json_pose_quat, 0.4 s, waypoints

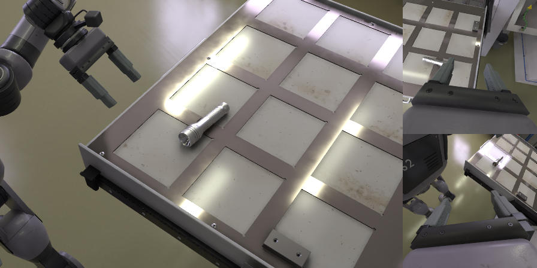R 374 -42 286, -30 72 -62, 70 61 37, 94. L 294 388 259, 75 9 -65, 6 -100 -8, 70. Camera 815 -68 939, -36 52 -77, 81 58 1
{"right": {"position": [0.374, -0.042, 0.286], "rotation": [0.290, -0.301, -0.849, -0.322], "gripper": 0.094}, "left": {"position": [0.294, 0.388, 0.259], "rotation": [0.048, -0.908, -0.009, -0.416], "gripper": 0.070}}

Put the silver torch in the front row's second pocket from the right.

{"left": {"position": [0.324, 0.464, 0.206], "rotation": [0.110, -0.890, -0.246, -0.369]}}
